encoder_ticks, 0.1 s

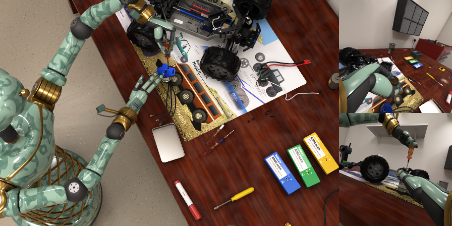R joints 87 -22 89 61 73 14 -131, 332 321 775, -21 69 -69, 58 66 48, 25, tips 46 87 63, 22 120 81, 3 129 85. L joints 149 74 73 61 -65 -84 46, 410 387 961, 34 -76 -56, -85 -50 15, 0, tips 13 -35 103, 15 -42 104, 6 -38 51. Torso joints 420. Camera 682 -334 2443, -13 34 -93, 95 31 -2
3042,1794,3065,2737,2882,2212,560,25,46,87,63,22,120,81,3,129,85,3747,2891,2878,2738,1307,1098,2575,0,13,-35,103,15,-42,104,6,-38,51,420

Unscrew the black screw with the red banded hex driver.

3043,1791,3063,2731,2897,2211,549,24,46,87,63,22,120,81,2,127,88,3798,2943,2861,2884,1190,1137,2745,0,17,-63,87,19,-20,90,5,-38,53,419
